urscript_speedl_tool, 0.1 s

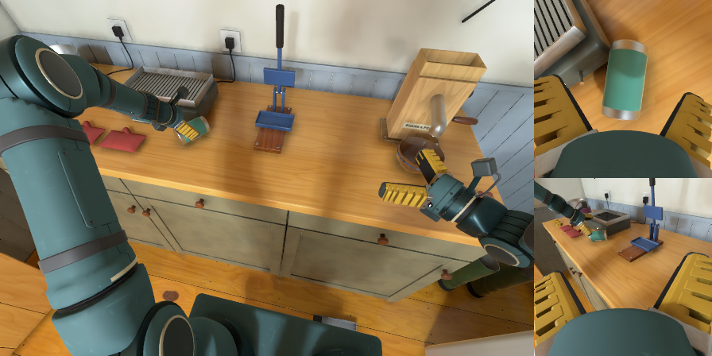R 265 378 314, -63 7 77, 77 -6 64, 87. L -274 534 658, 22 73 65, 60 43 -68, 87. Camera 640, 0 79 61, 100 0 0

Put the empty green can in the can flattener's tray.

speedl(in_tool([0.000, 0.000, 0.000, 0.00, 0.00, 0.00]), a=5) # right
rq_move(1) # right
speedl(in_tool([-0.017, 0.001, 0.056, 0.00, 0.00, 0.00]), a=5) # left
rq_move(0) # left
